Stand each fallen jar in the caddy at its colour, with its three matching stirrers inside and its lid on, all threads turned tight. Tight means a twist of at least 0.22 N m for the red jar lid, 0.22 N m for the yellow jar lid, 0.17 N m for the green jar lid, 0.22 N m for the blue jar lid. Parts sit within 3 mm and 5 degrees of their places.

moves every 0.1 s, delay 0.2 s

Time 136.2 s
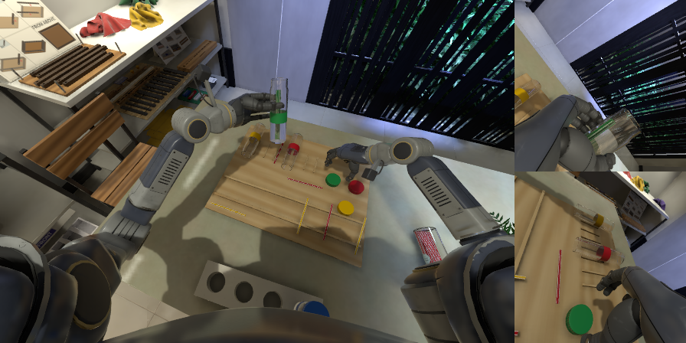C558 R570650343499600500435499576069t515505625i523589626m506588625r490540566l479539560e613601251 L513587359600501506506460409041t515482624i521426626m504426626r487425622l473429609e422618278 E500557

R499501499500500499500
hold
hold
hold
hold
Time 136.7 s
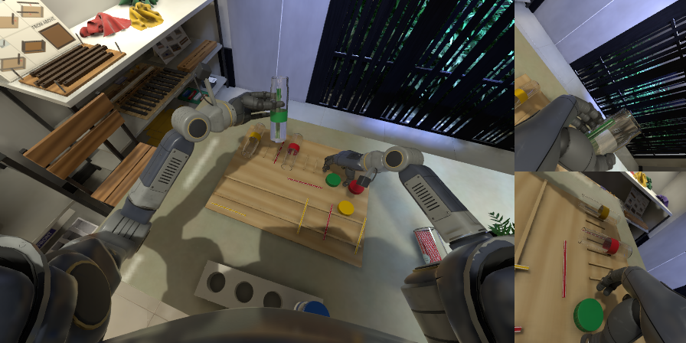C558 R570655343500600500435500576069t515505625i523589626m506588625r490540566l479539560e613602251 L513587359600501506506460409041t515482624i521426626m504426625r488425622l473429609e422618278 E500557

R499499499
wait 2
R499508500t500503500i500497500m500495500
R499517500
R499516500m500495500
R499510499t500503500i500497500m500495500
R499504499i500497500m500495500
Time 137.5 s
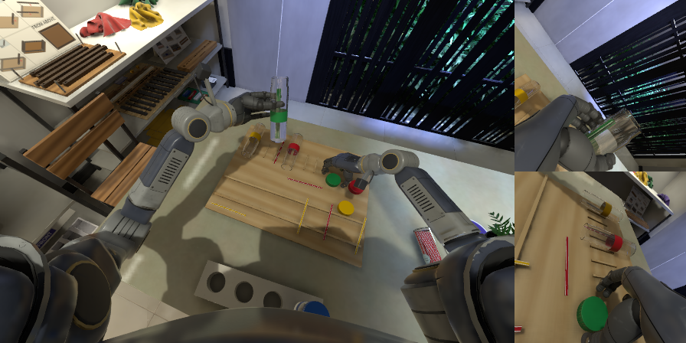C558 R570660343500600500435500576062t515508625i523586626m506584625r490540566l479539560e611605251 L513587359600501506506460409041t515482624i521426626m504426625r488425622l473429609e422618278 E500557

R499501499t500503500i500497500m500495500
Ri500496500m500495500
Rt500503500m500495500
Rt500503500i500496500m500495500
Rt500504500i501495500m500495500 Lt502461486l499501500
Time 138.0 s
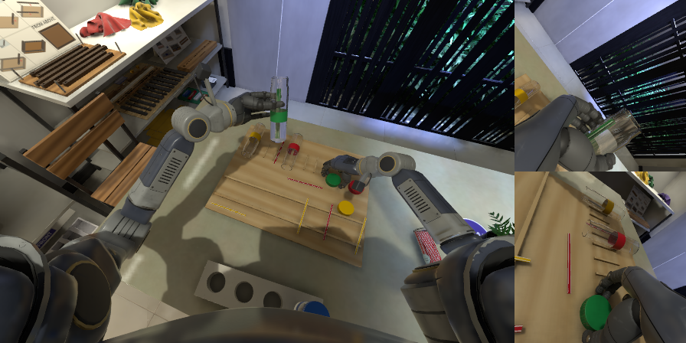C558 R570662343500600500435500576054t515511625i523582626m506577626r490540566l479539560e610605251 L513587359600501506506460409041t515482624i521426626m504426625r488425622l473429609e422618278 E500557

Rt500499500m500499500
Ri500494500
R500499499i500494499
Ri500494499
Ri500494500 Ll500502500
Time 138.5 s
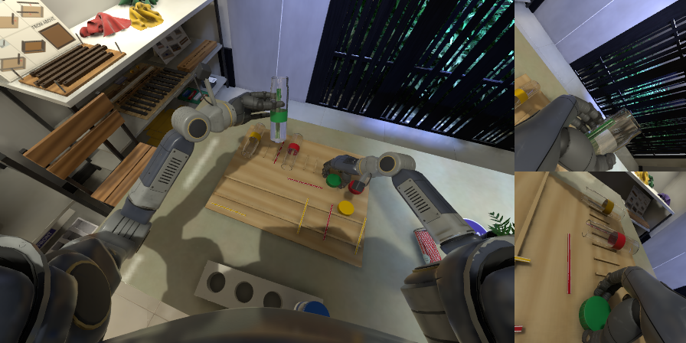C558 R570662343500600500435500576050t515510625i524575626m506575626r490540566l479539560e610605251 L513587359600501506506460409041t515482624i521426626m504426625r488425622l473429609e422618278 E500557

Rt500508499i499497500m500496499r500500499
R499495499t501524496i499491498m500489496r500500497l500500498
R498474500500498500500t503538491i498485495m499483494l501500497
R497451500500494500500t503539489i498481494m499482493r500500497e515479510
R493442501500485500500t503540489i497479494m499479493r500500497l501501497e517471519
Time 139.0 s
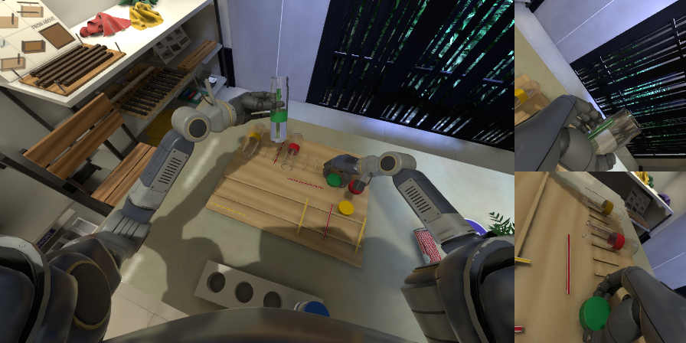C558 R570657343500600500434500575044t515513624i524571625m506573625r490540564l479539558e611604252 L513587359600501506506460409041t515482624i521426626m504426625r488425622l473429609e422618278 E500557

R489445502500477500500r500500497e513470529
R487453503500471500500r500500497l500500498
R486461503500469500500r500500497l500500498
R485464504500469500500
R485465504499468500500m501481493r500501497l500501498
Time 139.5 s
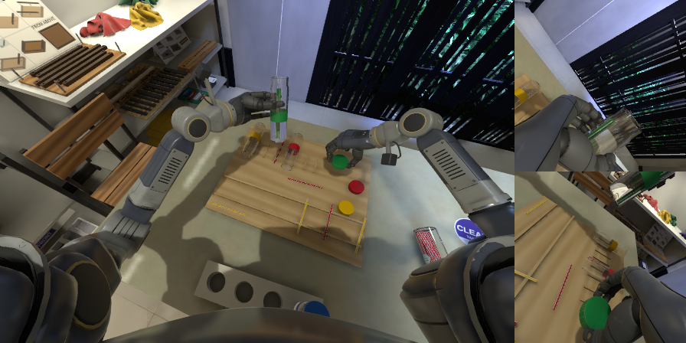C558 R565630345500600501408500540043t516513625i523571625m505572625r490540560l479540554e617589266 L513587359600501506506460409041t515482624i521426626m504426625r488425622l473429609e422618278 E500557

R486465503499468500500e490474541
R486465503500469500500e488471539
R486467503500471500500r499501499l500501498e485473536
R487469502500473500500
R490474502500478500500t502537490i498482495m500482494r500501499
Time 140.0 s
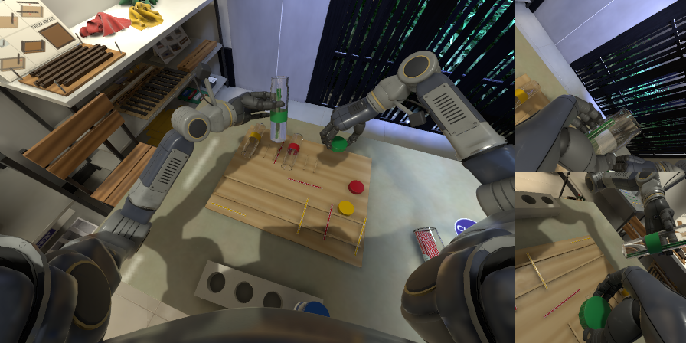C558 R557611347500600500402500481043t515513625i524571625m506572625r490541557l478541552e611575287 L513587359600501506506460409041t515482624i521426626m504426625r488425622l473429609e422618278 E500557

R492481501500483500500t501529494i498486497m500486496r500501499
R495490500500491500500
Ri498485496r500501499 L500500498
Rm500485495
hold
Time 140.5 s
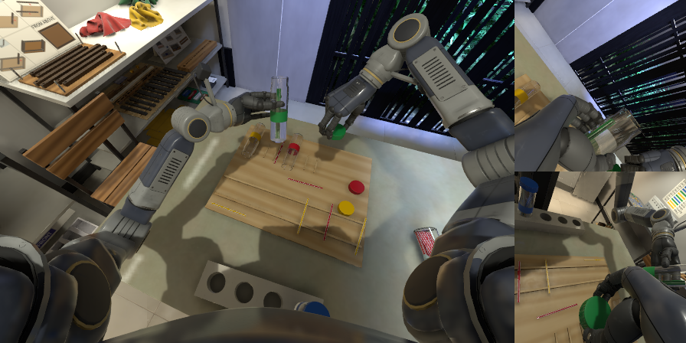C558 R554602348499600500410500456044t515513625i524571626m506572626r490542556l478542551e606569295 L513587358600501506506460409041t515482624i521426626m504426625r488425622l473429609e422618277 E500557

L499499499
hold
hold
R500500498
hold
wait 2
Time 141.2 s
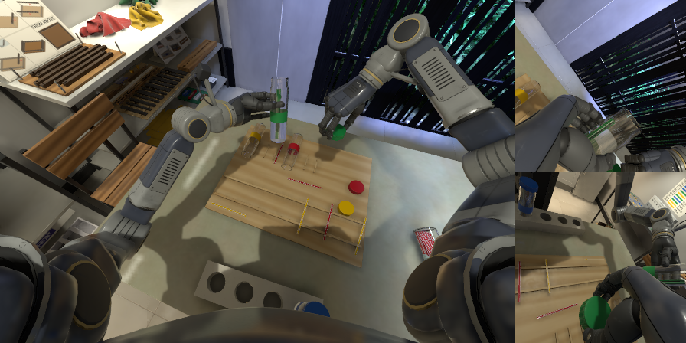C558 R554603348500600500410500457044t515513625i524571626m506572626r490543556l478542551e606569295 L513587359600501506506460409041t515482624i521426626m504426625r488425622l473429609e422618277 E500557

B498501499
B492503495
B483506490
B473509486
B464512481
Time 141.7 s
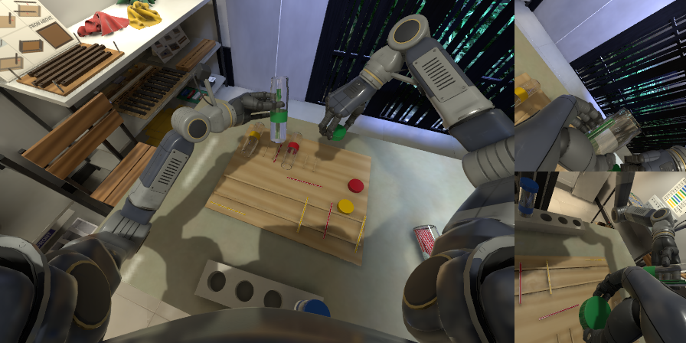C558 R554603347500600500410500457044t515513625i524571626m506572626r490543556l478542551e605569295 L513588358600501506506459409041t515482624i521426626m504426625r488425622l473429609e422618277 E500557

B457515477
B451518473
R498500500 B446520470
B442521468
B439523466
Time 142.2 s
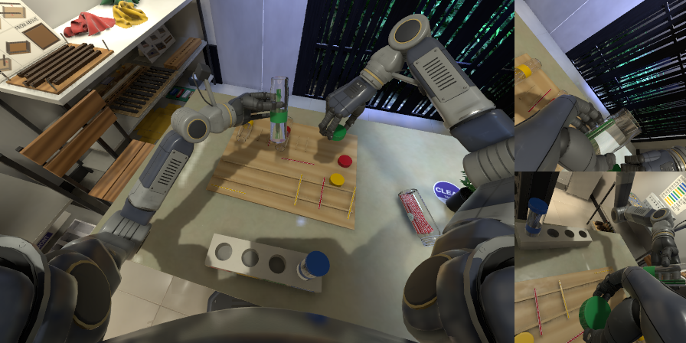C558 R554603347499600500410500457044t515513625i524571626m506572626r490543556l478542551e605569295 L513587358600501506506460409041t515482624i521426626m504426625r488425622l473429609e422618277 E500557

B437524465
B437523465
Li499520495l501502500 B438523466
B440522467
B444521469
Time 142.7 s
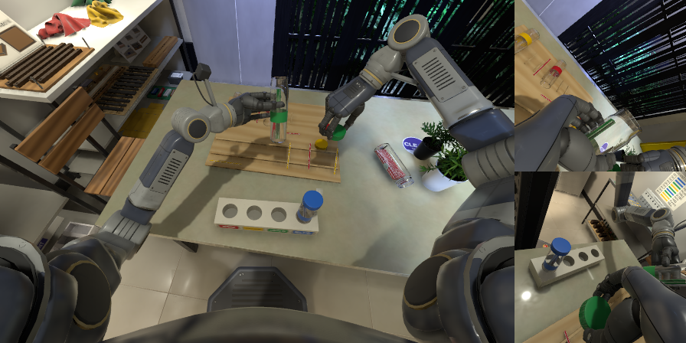C558 R554603348499600500410500457044t515513625i524571626m506572626r490543556l478542551e605569296 L513587359600501506506460409041t515482624i521426626m504426625r488425622l473429609e422618278 E500557

Rt503529494 B449519471
B455516475
B462513479
B470511483
B478508488
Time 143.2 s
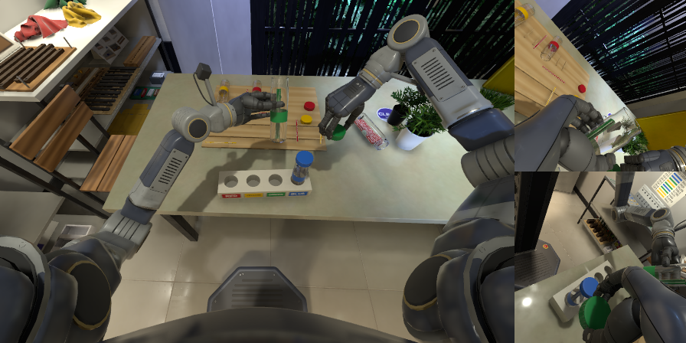C557 R554603348500600500410500457044t516513625i524571626m506572626r490543556l478542551e606569296 L513587359600501506506460409041t515482624i521426626m504426625r488425622l473429609e422618279 E500557

B487504493
hold
hold
hold
hold
